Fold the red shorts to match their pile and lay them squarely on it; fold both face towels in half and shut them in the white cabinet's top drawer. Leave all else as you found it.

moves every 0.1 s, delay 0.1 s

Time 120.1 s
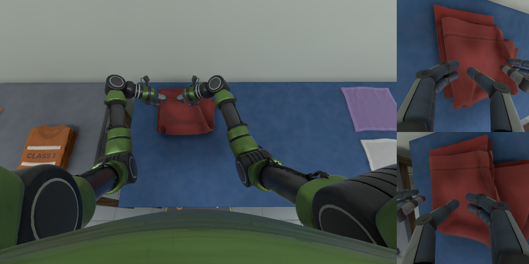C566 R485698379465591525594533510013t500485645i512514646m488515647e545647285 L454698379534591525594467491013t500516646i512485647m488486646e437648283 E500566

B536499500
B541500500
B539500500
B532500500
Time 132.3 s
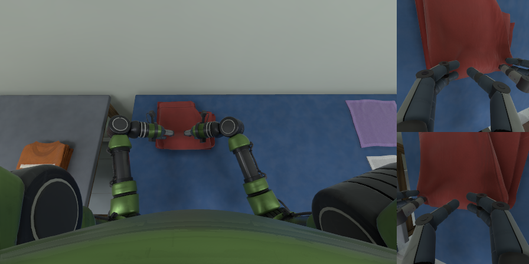C566 R495698334466591525594533510013t500485645i512515647m488515646e558654240 L465698333534591525594467492013t500516646i512486647m488485647e448654237 E500566

hold
hold
L500500498
R500500498
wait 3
R500502498 L501502498
R500505498 L501505498
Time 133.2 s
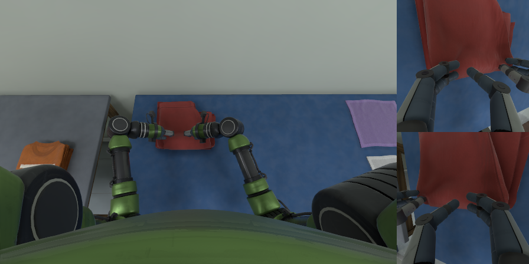C566 R495698333466591525594533510013t500485645i512515647m488515646e558654239 L465698333534591525594467492013t500516646i512486647m488485647e448654236 E500566

R500508497 L501509497
R500510497 L500510497
R500511497 L500511497
R500512497 L500512497
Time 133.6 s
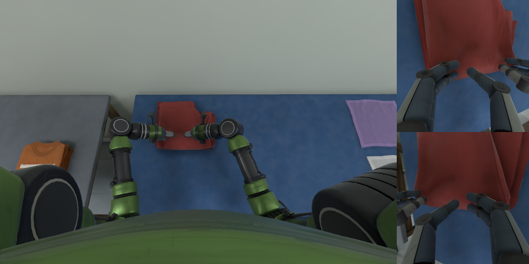C566 R494700333466591525594533510013t500485645i512515647m488515646e558654239 L465700333534591525594467492013t500516646i512486647m488485647e448654236 E500566

R500512496 L500513497
R500513496 L500513497
R500513496 L500513496
R500513496 L500513496
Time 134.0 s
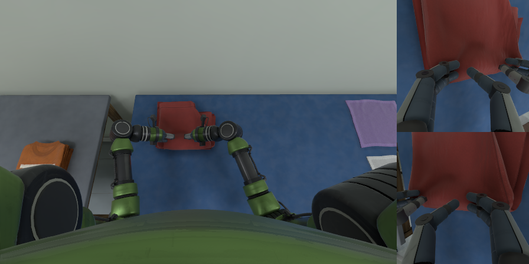C566 R494705332466591525594533510013t500485645i512515647m488515646e559654239 L465705332534591525594467492013t500516646i512486647m488485647e448654235 E500566

R500512496500501500500 L500513496
R500511496 L500512497
R500510497 L500511497
R500509497 L500509497
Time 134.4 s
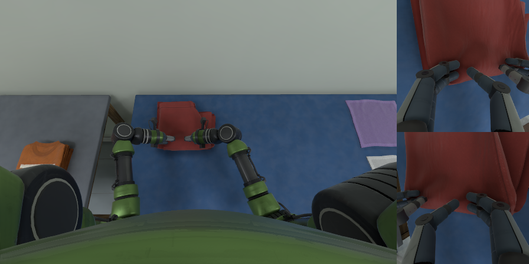C566 R494709331466591525594533509013t500485645i512515647m488515646e559654238 L465709331534591525594467492013t500516646i512486647m488486647e448654235 E500566

R501507498 L500508497
R501506497 L500506498m500499500
R503504498 L498505498
R504503498 L496503498
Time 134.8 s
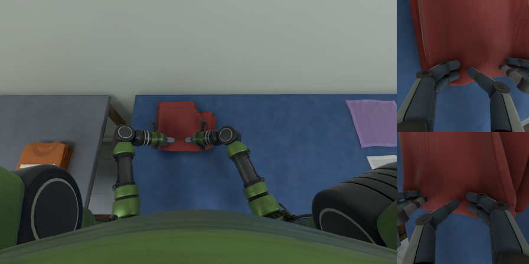C566 R494712331466591525594533509013t500485645i512515647m488514646e559654238 L465712330534591525594467492012t500516646i512486647m488487646e448654235 E500566

R506502499 L494502498i500499500m500497501
R507501499 L493502499m500496502
R509500499m500502501 L491501499m500495502
R511500499 L490501499i500497501m500494502
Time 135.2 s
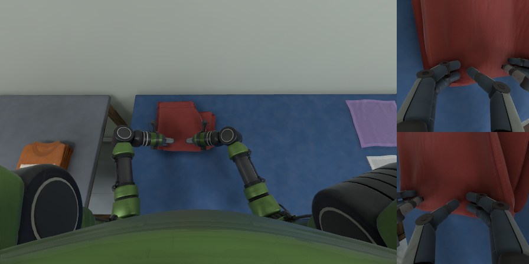C566 R496712330466591525594533509012t500485645i512515647m488513646e559654237 L463712330534591525594467491011t500516646i512487646m488489645e448654235 E500566

R512500500 L488501499
R513500500i500500499 L487501500m500493503
R514500500m500503501 L486501500i500496502m500492503
R515500500499500500500 L486500500i500495502
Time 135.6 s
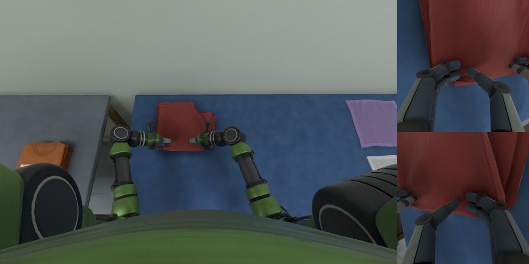C566 R500712331466591525594533509011t500485645i512513646m488513646e559654236 L459712330534591525594467491011t500516646i512487646m488488646e449654237 E500566

R515500500m500504501 L486500499m500492503
R515500500 L486500499i500496501m500492502
R514500500i500502501 L487500499
R513500500m500503501 L488500499m500495501
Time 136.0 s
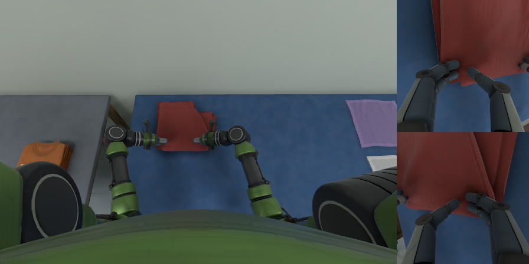C566 R505712331466591524594533509012t500485645i512514646m488515646e558654235 L455712330534591525594467492015t500516646i512484647m488483648e449654238 E500566

R512499499 L490499499i500499500
R510498499 L491498500i500502499m500498500
R509496499 L492496499m500500499
R509494499i500500501 L492494499m500503499
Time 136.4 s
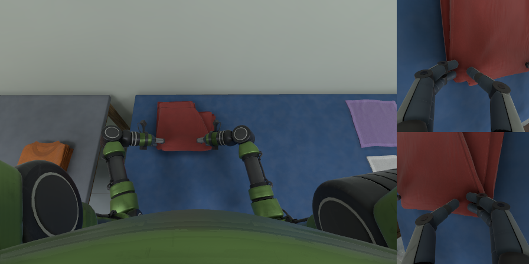C566 R509712331466591524594533509014t500485645i512515647m488516647e558654234 L452712330534591525594467492017t500516646i512484647m488480648e449654239 E500566

R508491499i500499500 L493491498m500504499
R508489498i500499500m500499500 L493489498i500501500m500504499
R507488497 L494487498
R507487497m500498499 L495487498
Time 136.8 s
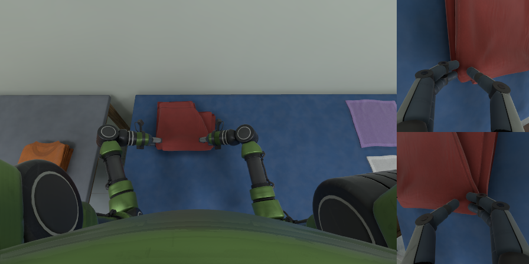C566 R511710331466591524594533509014t500485645i512515647m488516647e557654233 L449710330534591525594467492014t500516646i512485647m488484647e449654239 E500566

R506487497 L495487498m500501500
R505487498 L496487498
R505488498 L496488498
R504489498 L497489498
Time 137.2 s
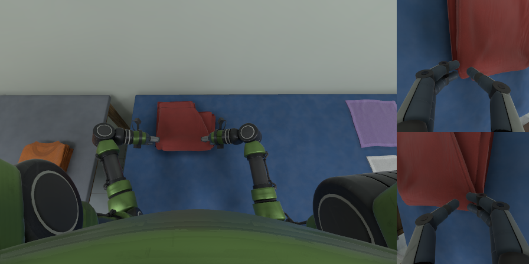C566 R513706330466591524594533509013t500485645i512515647m488515646e557654232 L448706330534591525594467492014t500516646i512485647m488485646e449654239 E500566

R504490498 L497490498
R503491498 L498492499
L499494499
hold
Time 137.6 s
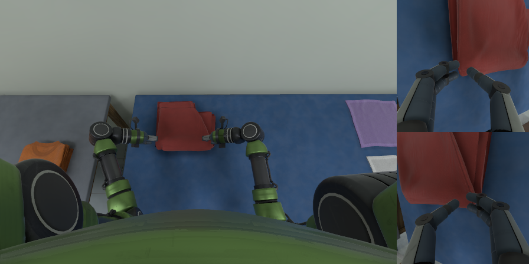C566 R514702330466591524594533509013t500485645i512515647m488515646e557653232 L447703329534591525594467492014t500516646i512485647m488485647e449654239 E500566

hold
L500499499
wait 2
R501498499502499499500t500491500i500509499m500509500 L500498500501501501500t500508500i500492500m500492500
R503496499504497497500t500483500i500517499m500517500 L500497500502503503500t500513500i500487500m500487500
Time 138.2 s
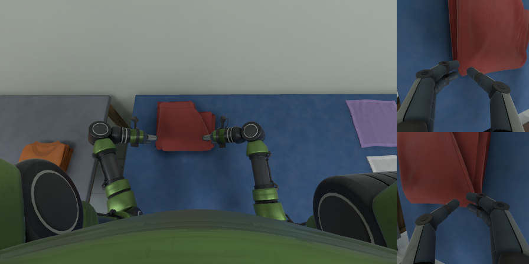C566 R514702330466591524594533509013t500485645i512515647m488515646e557653232 L447702329534591525594467492014t500516646i512485647m488485647e449654239 E500566

R504494500505496495500t500481500i500519500m500519500 L501496501504505505500
R505493500506495493500 L501495502505506506500
R505493501507494492500 L501495502506506507500
R505492501508493491500 L501494503507507508500
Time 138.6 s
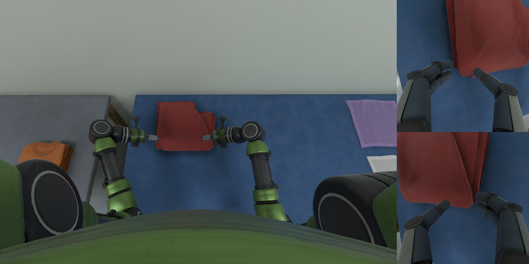C566 R516700330471591528595526516051t500465645i512533647m488534646e557653231 L447701330530591527595474485039t500529646i512473647m488473647e449654239 E500566

R506492501509492490500 L501493503507508509500
R507491501510492489500 L501492503508509510500
R508491501511492489500 L501492503509509511500
R508491502511491488500 L501492503509509512500
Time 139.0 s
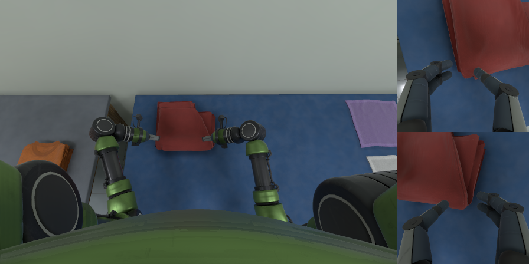C566 R518698331477591535596514525052t500465645i512534647m488534646e558653230 L447699331524592532596484475039t500529646i512473647m488472647e449654238 E500566

R508491502512490488500 L501492504510510512500
R508492503512490487500 L501492504510511513500
R508492504513489486500 L502492504510512513500
R508492504513489485500 L502492504511512513500
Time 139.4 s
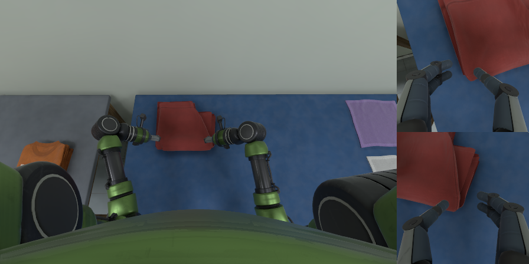C566 R521695332487588546593495537053t500465645i512534647m488535646e559653228 L447696333514590541593503462039t500529646i512472647m488472647e449654236 E500566

R509493504514489485500 L501492504511512514500
R509494504514489485500 L501493504511512514500
R509495505515488485500 L501493505511512515500
R509496505515488484500 L501494505512512515500
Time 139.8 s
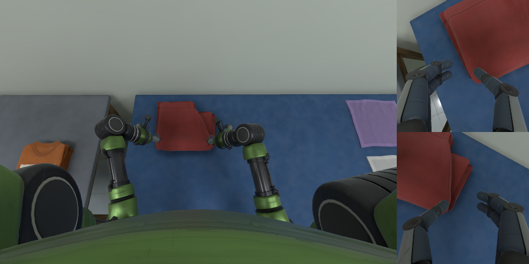C566 R524693334494581558585473546053t500465645i512534647m488535646e560652226 L447694335506586550585522452039t500529646i512472647m488472647e449654233 E500566

R509497506515488484500 L501494505512513515500
R509498506515488484500 L501494505512513515500
R509499506515489484500 L501495504510513515500
R509500506515490483500 L500495504509513514500
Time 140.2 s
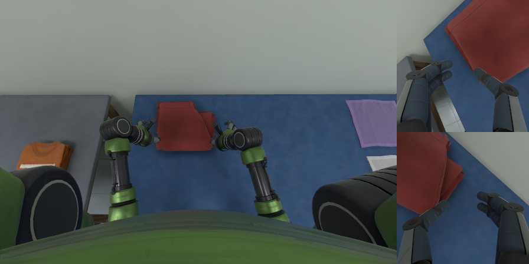C566 R527692337499572569573454550053t500465645i512534647m488535646e562652224 L447692337501581559574540445039t500529646i512472647m488472647e448653230 E500566

R509501507514491483500 L500495505508513513500
R509502508514492483500 L500496505507513513500
R508503508514492484500 L501496505507512513500
R508503509514492484500 L501496505506512513500
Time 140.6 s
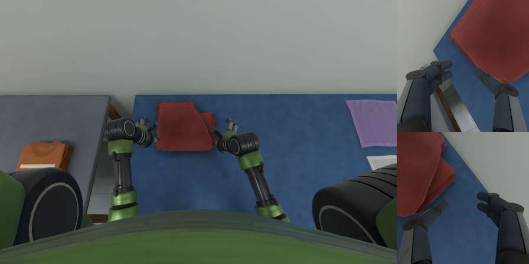C566 R530693340504558581555431547053t500465645i512534647m488535646e564651221 L447691339498574567556556439039t500529646i512472647m488472647e447653228 E500566

R508503509514492484500 L500496505506512513500
R508504509514493484500 L500496504506512513500
R507505509513493485500 L500497504506512512500
R507505509513493485500 L500497504506511512500
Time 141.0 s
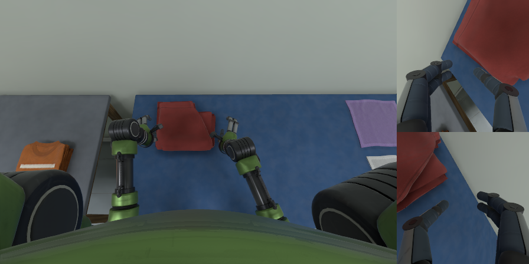C566 R532694344506544589538416539053t500465645i512534647m488535646e566650220 L447690341497569572539567437039t500529646i512472647m488472647e446653227 E500566

R507506509512493486500 L500498504506510511500
R507506509512493487500 L500498503505510511500
R506506509511494487500 L500498503505510510500
R506506509511494488500 L500498503505509510500
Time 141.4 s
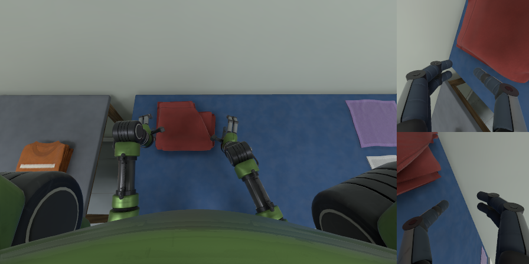C566 R535695347504531595522407530053t500465645i512534647m488535646e566650219 L447689343498564576523575438039t500529646i512472647m488472647e446652226 E500566

R505506509510495489500 L500499503505509509500
R505506508509495490500 L500499503504508508500
R504506507508496490500 L500499502504507508500
R504505506507496491500 L500499502504506507500
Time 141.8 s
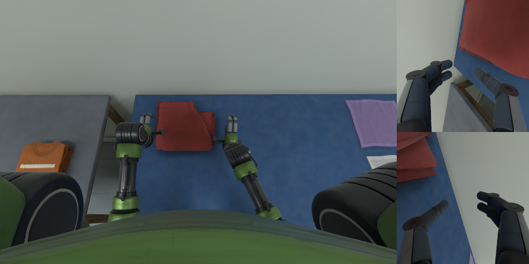C566 R536697350502521598509403520053t500465645i512534647m488535646e566650220 L447689344499560580509579440039t500529646i512472647m488472647e445652225 E500566

R503504506507496492500 L500500502503505506500
R503504504505497494500 L500500501503505505500
R502503503504498496500
L500499500
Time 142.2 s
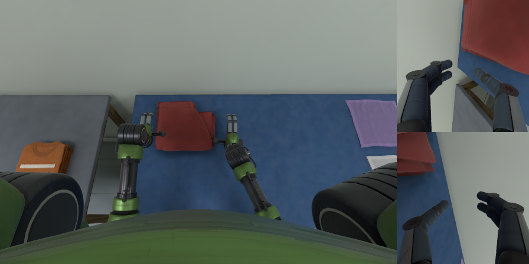C566 R537698352500515599501401515053t500465645i512534647m488535646e565650220 L447689345500558581502581442039t500529646i512472647m488472647e445652224 E500566

hold
L500499500
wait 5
R500499500
hold
hold
hold
B499497500
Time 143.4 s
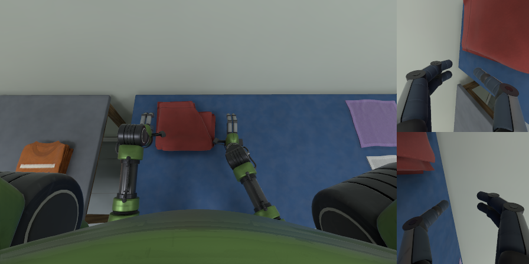C566 R537699352499513599500401513053t500465645i512534647m488535646e565650221 L447689345500557582501582443039t500529646i512472647m488472647e445652224 E500566

B497494500
R501500499 B496490500
B495487500
B493483500
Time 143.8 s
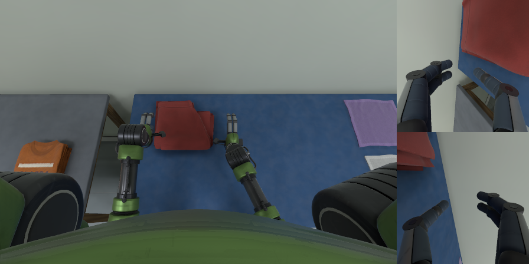C566 R538699352500513599500401513053t500465645i512534647m488535646e565650221 L447689345500557582501582443039t500529646i512472647m488472647e445652224 E500566

B491480500
B491477501
B490475501
B488472500
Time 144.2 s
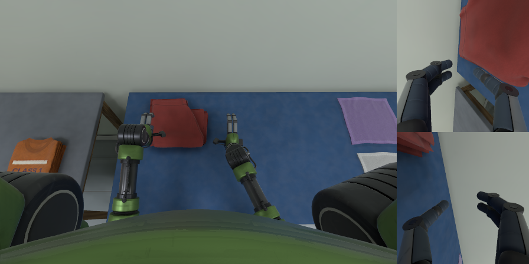C566 R537699352500513599500401513053t500465645i512534647m488535646e565650221 L447689345500557582501582443039t500529646i512472647m488472647e445652224 E500566

B486468500
B486465500
B485462501
B483459501
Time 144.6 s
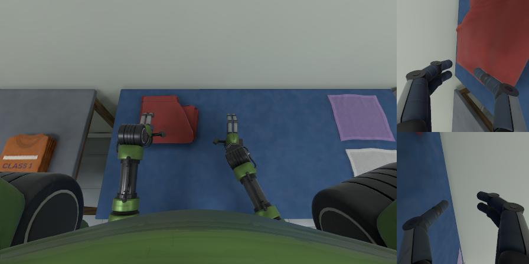C566 R537699352500513599500401513053t500465645i512534647m488535646e565650221 L447689345500557582501582443039t500529646i512472647m488472647e445652224 E500566

B482456501
B481454500
B480452500
B479450500
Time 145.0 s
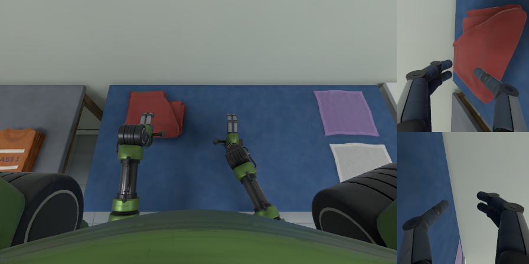C566 R537699352500513599500401513053t500465645i512534647m488535646e565650220 L447689345500557582501582443039t500529646i512472647m488472647e445652224 E500566

B478447501
B477444501
B476442501
B475441500
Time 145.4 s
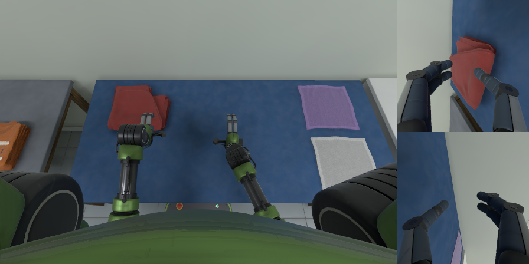C566 R538699352500513599500401513053t500465645i512534647m488535646e562650222 L447689345500557582501582443039t500529646i512472647m488472647e442652225 E500566

B475439501
B474437501
B473435501
B472434500
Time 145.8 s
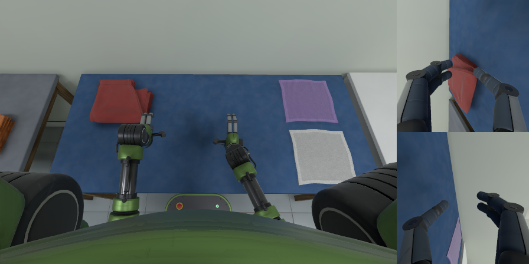C566 R537699352499513599500401513053t500465645i512534647m488535646e562650222 L447689345500557582501582443039t500529646i512472647m488472647e442652225 E500566

B472433501
B472432501
B471430501
B471429501
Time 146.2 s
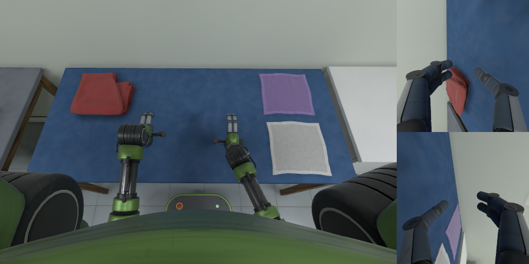C566 R537699352499513599500401513053t500465645i512534647m488535646e565650221 L447689345500557582501582443039t500529646i512472647m488472647e445652224 E500566

B471429501
B471428501
B470428500
B470428501
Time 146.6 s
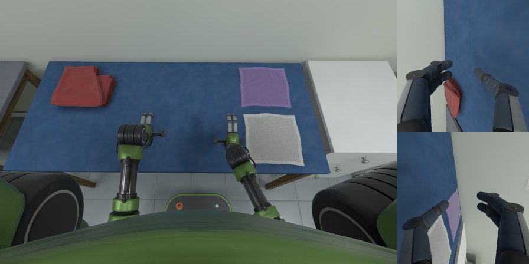C566 R537699352499513599500401513053t500465645i512534647m488535646e565650220 L447689345500557582501582443039t500529646i512472647m488472647e445652224 E500566

B470428501
B470427501
B470427500
B470428501
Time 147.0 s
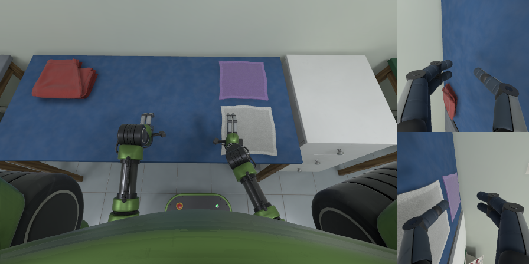C566 R537699352499513599500401513053t500465645i512534647m488535646e565650221 L447689345500557582501582443039t500529646i512472647m488472647e445652224 E500566

B470429501
B471429501
B471430501
B471431501
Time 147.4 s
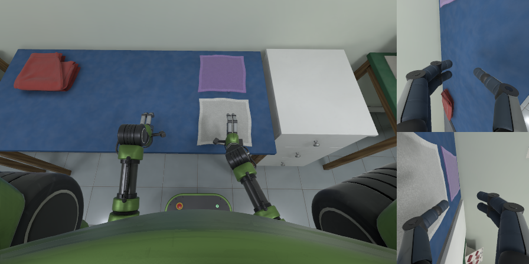C566 R537699352499513599500401513053t500465645i512534647m488535646e565650221 L447688345500557582501582443039t500529646i512472647m488472647e445652224 E500566

B472432501
B473433501
B473435501
B473437500
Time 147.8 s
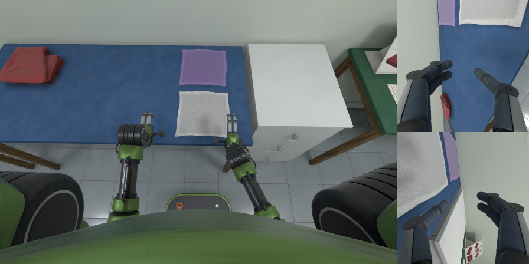C566 R537699352499513599500401513053t500465645i512534647m488535646e561650222 L447688345500557582500582443039t500529646i512472647m488472647e441652225 E500566

B474438500
B475439501
B476441501
B477444501
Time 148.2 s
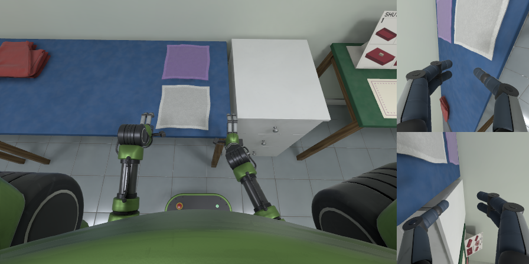C566 R537699352499513599500401513053t500465645i512534647m488535646e565650221 L447688345500557582500582443039t500529646i512472647m488472647e444652224 E500566

B478446500
B478448500
B479450501
B481453501
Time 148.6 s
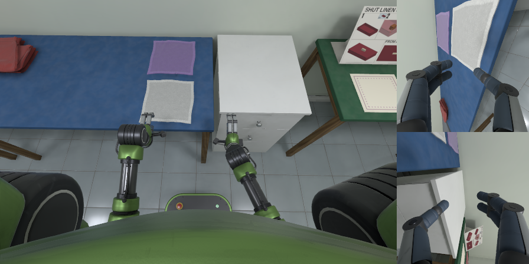C566 R537699352499513599500401513053t500465645i512534647m488535646e562650222 L447689345500557582500582443039t500529646i512472647m488472647e442652225 E500566

B482456501
B483459500
B484461500
B485464500
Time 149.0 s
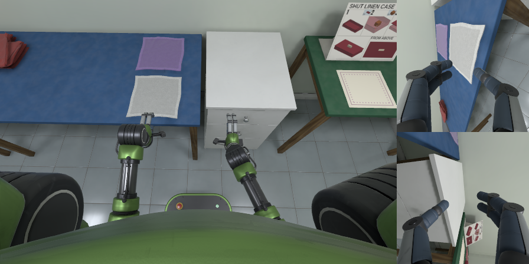C566 R537699352499513599500401513053t500465645i512534647m488535646e565650221 L447688345500557582500582443039t500529646i512472647m488472647e444652224 E500566

B486467501
B487470501
B489472500
B490476500
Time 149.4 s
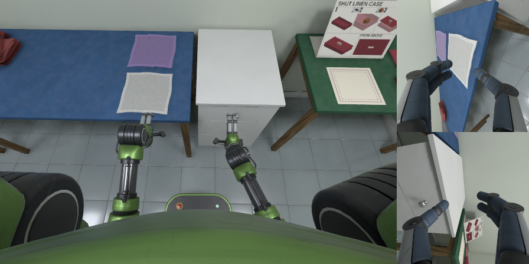C566 R537699352499513599500401513053t500465645i512534647m488535646e563650221 L447688345500557582500582443039t500529646i512472647m488472647e443652225 E500566

B491479500
B493482500
B494485500
B495489500
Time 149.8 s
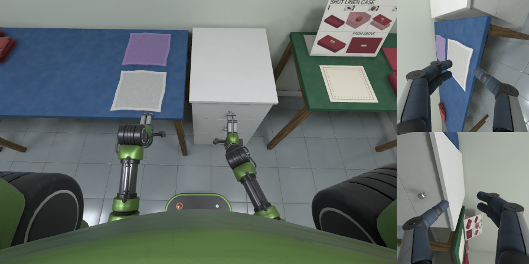C566 R537699352499513599500401513053t500465645i512534647m488535646e564650221 L447688345500557582500582443039t500529646i512472647m488472647e444652224 E500566

B497493500
B499496500
hold
hold
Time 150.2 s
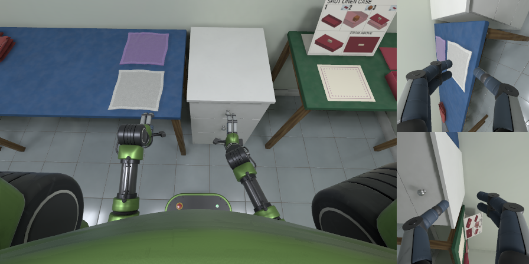C566 R537699352499513599500401513053t500465645i512534647m488535646e565650221 L447688345500557582500582443039t500529646i512472647m488472647e444652224 E500566

hold
hold
hold
hold
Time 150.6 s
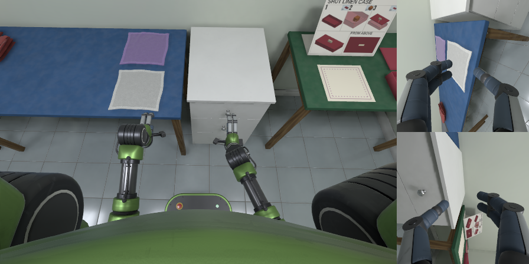C566 R537699352499513599500401513053t500465645i512534647m488535646e565650221 L447689345500557582501582443039t500529646i512472647m488472647e445652224 E500566

B493500499
B479499497
B463498496
B454498495
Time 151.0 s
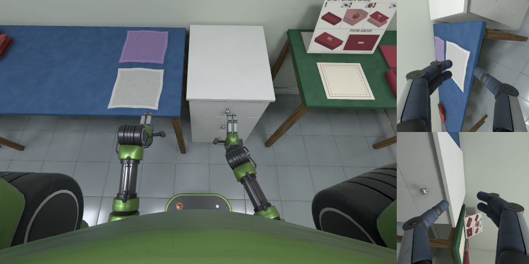C567 R537699350500514599500401514053t500465645i512534647m488535646e565650219 L447689343500558581501581442039t500529646i512472647m488472647e445652222 E500566

B454498494
B464499495
B481499498
hold
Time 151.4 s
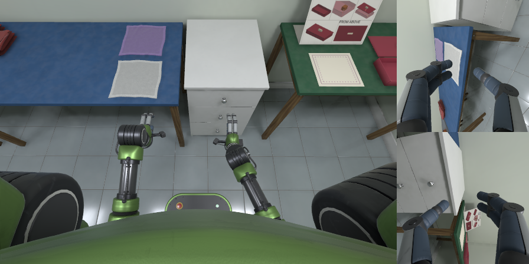C566 R537698354499512599500401512053t500465645i512534647m488535646e565651225 L447687347500556583500583444039t500529646i512472647m488472647e444652229 E500566

hold
hold
hold
hold
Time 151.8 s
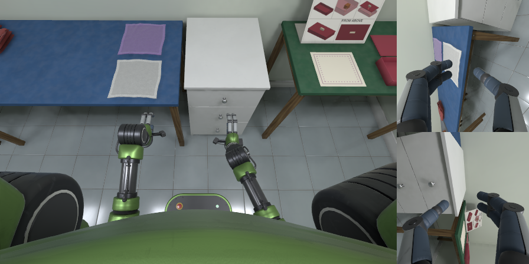C567 R537699351500514599500401514053t500465645i512534647m488535646e565650218 L447689344500558582501582442039t500529646i512472647m488472647e445652221 E500566

hold
hold
hold
hold
